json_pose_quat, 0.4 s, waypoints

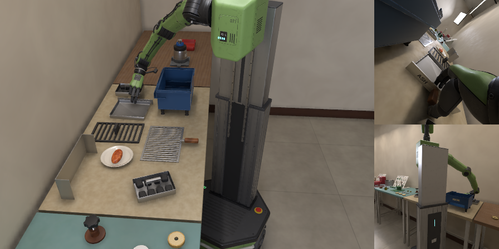R 50 -576 22, 27 -13 -95, 88 44 19, 55, tips 15 12 124, 24 82 125, 6 82 125, -10 40 66. Base. Camera 1240 500 945, -70 -43 -57, -52 85 -1
{"arm": {"position": [0.050, -0.576, 0.022], "rotation": [0.154, 0.530, 0.834, 0.017], "gripper": 0.055, "thumb": [0.015, 0.012, 0.124], "index": [0.024, 0.082, 0.125], "middle": [0.006, 0.082, 0.125], "ring": [-0.010, 0.040, 0.066]}, "base": [0.000, 0.000, 0.000]}

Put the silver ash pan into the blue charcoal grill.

{"arm": {"position": [0.050, -0.576, 0.018], "rotation": [0.154, 0.531, 0.833, 0.013], "gripper": 0.025, "thumb": [0.017, 0.046, 0.117], "index": [0.022, 0.063, 0.123], "middle": [0.006, 0.064, 0.121], "ring": [-0.010, 0.040, 0.062]}, "base": [0.000, 0.000, 0.001]}
